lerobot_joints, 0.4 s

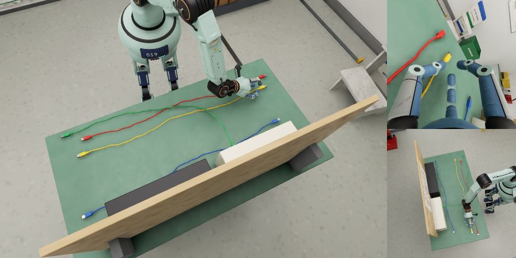R joints -26 54 98 -89 -56 84, 387 446 48, -17 87 -47, 81 39 44, 25, tips 0 -21 147, 18 11 147, -18 10 147. Torso joints 277. Base. Camera 972 -43 1018, -40 13 -91, 22 97 4
{"j1.pos": -25.9, "j2.pos": 53.8, "j3.pos": 97.7, "j4.pos": -88.5, "j5.pos": -55.7, "j6.pos": 84.4, "grip.pos": 18, "thumb_x.pos": 0.0, "thumb_y.pos": -20.7, "thumb_z.pos": 146.7, "index_x.pos": 17.9, "index_y.pos": 10.6, "index_z.pos": 146.9, "middle_x.pos": -17.7, "middle_y.pos": 10.4, "middle_z.pos": 146.5, "t1.pos": 277.3, "forward.pos": 0.0, "left.pos": 0.0, "turn_left.pos": 0.0}

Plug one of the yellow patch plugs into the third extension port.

{"j1.pos": -27.7, "j2.pos": 53.8, "j3.pos": 97.1, "j4.pos": -88.5, "j5.pos": -52.8, "j6.pos": 86.1, "grip.pos": 18, "thumb_x.pos": 0.0, "thumb_y.pos": -20.7, "thumb_z.pos": 146.7, "index_x.pos": 17.6, "index_y.pos": 10.5, "index_z.pos": 146.5, "middle_x.pos": -17.8, "middle_y.pos": 10.4, "middle_z.pos": 146.5, "t1.pos": 277.3, "forward.pos": 0.0, "left.pos": 0.0, "turn_left.pos": 0.0}
